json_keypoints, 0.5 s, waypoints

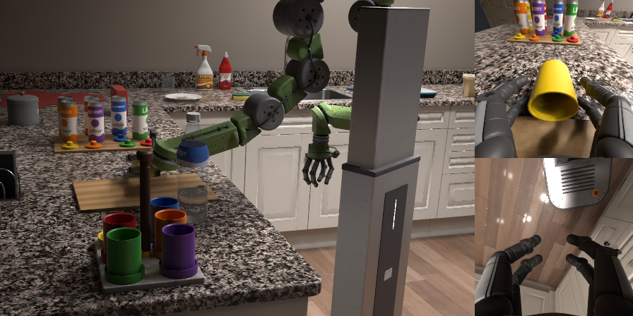R 246 -200 809, 0 0 -100, 12 99 0, 40, tips 18 -28 147, 18 28 146, -18 28 146, -18 -28 146. L 448 448 952, 84 -40 -36, -43 -90 0, 81, tips 19 48 147, 18 -48 147, -18 -48 147, -18 48 147. Base. Camera -974 1593 1471, 65 -71 -26, -73 -68 3
{"right": {"points": [245.5, -199.7, 929.0, 242.3, -229.8, 809.1, 249.6, -170.5, 808.9], "thumb": [18.4, -27.6, 146.6], "index": [18.4, 28.1, 146.2], "middle": [-18.4, 28.1, 146.2], "ring": [-18.4, -28.1, 146.2]}, "left": {"points": [346.8, 495.5, 994.8, 426.4, 402.1, 951.3, 469.6, 493.3, 951.8], "thumb": [18.9, 48.4, 147.0], "index": [18.4, -48.4, 146.7], "middle": [-18.4, -48.4, 146.7], "ring": [-18.4, 48.4, 146.5]}, "base": [0.0, 0.0, 0.000]}

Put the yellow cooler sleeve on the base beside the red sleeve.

{"right": {"points": [246.3, -199.5, 929.2, 242.9, -229.7, 809.3, 250.3, -170.0, 809.1], "thumb": [18.4, -27.8, 146.7], "index": [18.4, 28.4, 146.3], "middle": [-18.4, 28.4, 146.3], "ring": [-18.4, -28.4, 146.3]}, "left": {"points": [346.9, 495.7, 994.7, 433.7, 417.5, 951.3, 462.5, 478.4, 951.5], "thumb": [18.2, 31.0, 147.0], "index": [18.4, -29.5, 146.7], "middle": [-18.4, -29.5, 146.7], "ring": [-18.4, 29.0, 146.5]}, "base": [-0.2, -0.4, 0.000]}
